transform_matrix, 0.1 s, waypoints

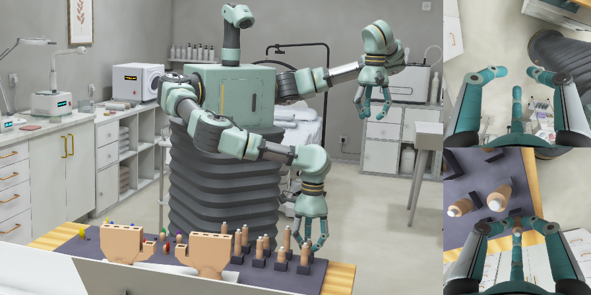R 557 -24 62, 0 0 -100, 3 100 0, 15, tips 0 -14 147, 14 8 147, -14 8 147. L 418 281 388, 0 0 -100, 0 -100 0, 39, tips 0 27 147, 24 -14 147, -24 -14 147. Base. Camera 1745 -935 653, -86 46 -22, 46 89 4
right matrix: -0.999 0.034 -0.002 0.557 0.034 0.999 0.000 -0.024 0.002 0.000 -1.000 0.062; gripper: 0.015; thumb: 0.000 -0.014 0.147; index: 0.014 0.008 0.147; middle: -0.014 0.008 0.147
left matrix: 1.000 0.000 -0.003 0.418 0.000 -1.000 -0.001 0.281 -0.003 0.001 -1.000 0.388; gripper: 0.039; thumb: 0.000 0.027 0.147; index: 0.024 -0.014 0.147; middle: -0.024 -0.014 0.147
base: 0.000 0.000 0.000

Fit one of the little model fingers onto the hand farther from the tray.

right matrix: -0.999 0.033 -0.005 0.558 0.033 0.999 0.002 -0.024 0.005 0.002 -1.000 0.065; gripper: 0.001; thumb: 0.000 0.003 0.137; index: -0.007 -0.004 0.133; middle: 0.007 -0.004 0.133
left matrix: 1.000 0.000 -0.002 0.417 0.000 -1.000 -0.001 0.281 -0.002 0.001 -1.000 0.389; gripper: 0.040
base: 0.000 0.000 0.001
